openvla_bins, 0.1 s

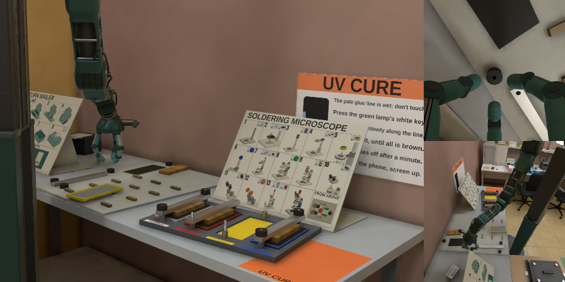R -362 59 1882, -3 98 18, -20 17 -97, 39, tips 0 -28 152, 24 14 152, -24 14 152. Base. Camera 467, 2 -98 -18

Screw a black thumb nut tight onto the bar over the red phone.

128 135 129 128 128 128 68 128 128 128 128 128 128 128 128 128 128 128 128
